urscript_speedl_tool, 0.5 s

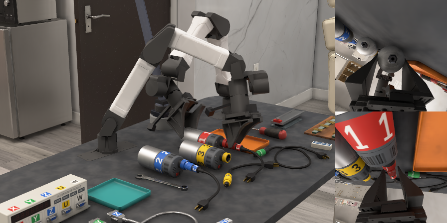R 202 616 1638, 11 92 -38, 63 23 74, 33. L 61 626 1738, 49 55 -68, 61 33 72, 65. Camera 661, 0 30 95, 100 1 0

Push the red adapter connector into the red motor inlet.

speedl(in_tool([-0.014, 0.006, -0.009, -0.57, 0.03, 0.18]), a=5) # right
rq_move(141) # right
speedl(in_tool([0.000, 0.000, 0.000, 0.00, 0.00, 0.00]), a=5) # left
rq_move(68) # left
